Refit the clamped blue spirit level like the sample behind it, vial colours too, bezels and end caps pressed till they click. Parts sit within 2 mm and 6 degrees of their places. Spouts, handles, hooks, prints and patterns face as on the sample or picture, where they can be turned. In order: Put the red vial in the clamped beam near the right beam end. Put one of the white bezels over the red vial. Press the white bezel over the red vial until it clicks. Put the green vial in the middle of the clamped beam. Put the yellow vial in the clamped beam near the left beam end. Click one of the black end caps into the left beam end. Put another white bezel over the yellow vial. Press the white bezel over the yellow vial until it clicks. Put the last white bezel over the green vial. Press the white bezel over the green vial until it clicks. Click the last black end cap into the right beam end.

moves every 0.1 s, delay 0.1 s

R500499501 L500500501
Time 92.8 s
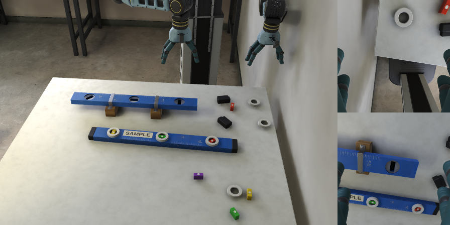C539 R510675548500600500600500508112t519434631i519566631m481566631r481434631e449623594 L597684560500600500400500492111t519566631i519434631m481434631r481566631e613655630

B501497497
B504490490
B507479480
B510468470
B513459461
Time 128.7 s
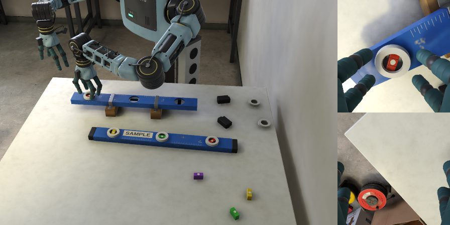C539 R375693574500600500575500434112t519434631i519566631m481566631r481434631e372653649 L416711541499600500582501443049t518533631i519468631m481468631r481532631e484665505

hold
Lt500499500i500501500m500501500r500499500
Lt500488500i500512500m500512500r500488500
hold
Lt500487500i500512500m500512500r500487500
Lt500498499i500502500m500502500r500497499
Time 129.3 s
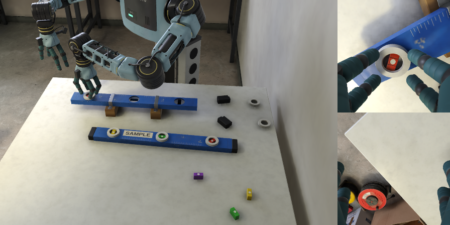C539 R375693574500600500575500434112t519434631i519566631m481566631r481434631e372653649 L416711541499600500582501443028t518522631i519477631m481477631r481523631e484664505

Lt500490497i500514496m500514496r500485495
Lt500496500i500504500m500505500r500495500
Li500504501
Lt500494498i500510497m500510497r500491497
Lt501483492i500526487m500526487r500475487
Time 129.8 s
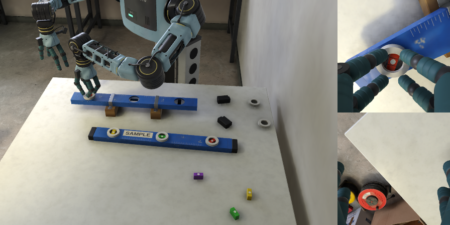C539 R375693574500600500575500434112t519434631i519566631m481566631r481434631e372653649 L416711541499600500582501443013t518515631i519485631m481486630r481514631e484664505

Lt500501501i500498501m500498501r500502501
L501500501t500507503
L501502501
L500504501
L500505501
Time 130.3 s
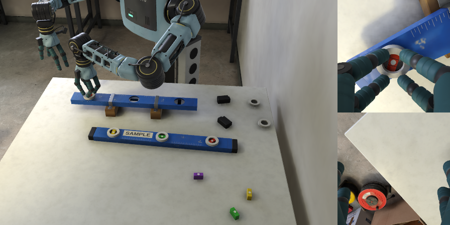C539 R375693574500600500575500434112t519434631i519566631m481566631r481434631e372653649 L416711541499600500582501443012t518515631i519486631m481486631r481513631e484665505

L501506500
L501508500r500501500
L501510500500500499500
L501511500
L501512500r500502501
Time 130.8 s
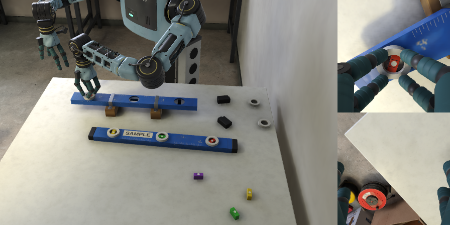C539 R376693574500600500575500434112t519434631i519566631m481566631r481434631e372653649 L416712541499600500582501443013t518515631i519486631m481486631r481514631e484665506

Li500498501
Li500501500m500501500r500500501
Lt500496499i500506498m500507498r500494498
Lt500492497i500512495m500512495r500488495
Lt500490497i500516494m500516494r500484494
L500509501t500492497i500512495m500512495
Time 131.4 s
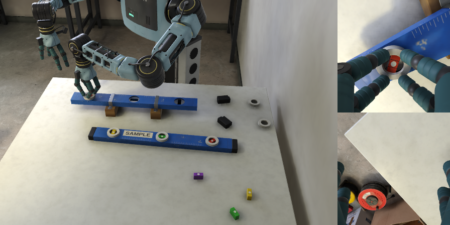C539 R376693574500600500575500434112t519434631i519566631m481566631r481434631e372653649 L416712541500600500582500443008t518514629i519490629m481490629r481513629e483665506

L499501502t500498500i500501499m500501499r500497499
L499494502t500506502i500488503m500491502r500508502
L502485499501496501500t500510503i500481505m500485504r500514503
L509478492501491501500t500510503m500486503r500514503
L524480478502483500500
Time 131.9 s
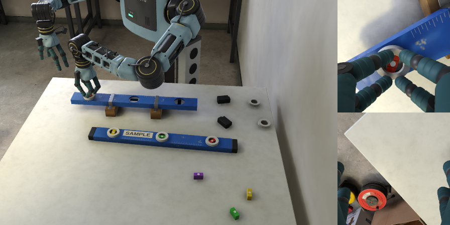C539 R375694574500600500575500434112t519434631i519566631m481566631r481434631e371653649 L416711541501600500583500444010t518516630i519489628m481488629r481512629e484665506

L537487464503475499500m500495501
L547495454504468498500
L551499450504463498500
L552501449505460498500
L552501449505458499500
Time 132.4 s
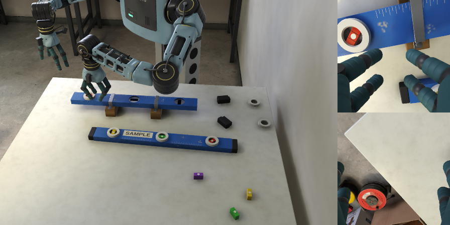C539 R375693574500600500575500434112t519434631i519566631m481566631r481434631e372653649 L430706527500600505597501476026t518522631i519479631m481479631r481521631e500665498

L551502450505457500500
L550502451505456500500e568487493
L549502453505456501500
L548502454505456501500
L547502455505456502500
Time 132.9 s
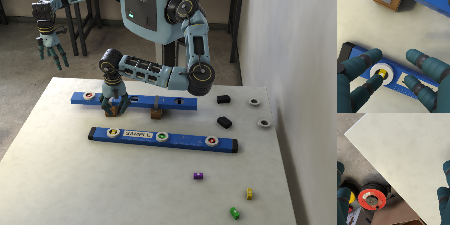C539 R376693574500600500575500434112t519434631i519566631m481566631r481434631e372653649 L450707507494599512593501537026t518522631i519479631m481479631r481521631e529662493

L547502455504455503500
L546502456503455504500
L546501457503455504500
L546501457503455504500
L545501458502454505500
